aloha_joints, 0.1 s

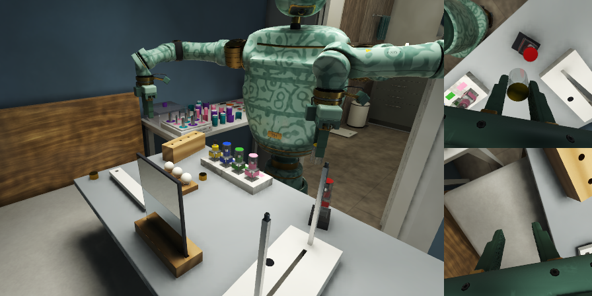R joints 83 89 -80 112 121 -104 77, 378 -467 957, -1 0 -100, 35 94 0, 42. L joints 113 55 -103 121 128 -103 33, 420 234 1006, 1 1 -100, 90 44 1, 30. Torso joints 312. Base. Camera 1063 380 1275, -75 -52 -41, -58 82 2
[1.966, 0.956, -1.791, 2.110, 2.238, -1.797, 0.582, 0.27, 1.454, 1.558, -1.391, 1.960, 2.112, -1.821, 1.337, 0.38, 0.312, 0.000, 0.000, 0.000]

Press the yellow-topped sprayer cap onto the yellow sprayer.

[1.985, 0.820, -1.783, 2.155, 2.261, -1.762, 0.705, 0.00, 1.453, 1.558, -1.391, 1.960, 2.112, -1.820, 1.336, 0.38, 0.312, 0.000, 0.000, 0.000]
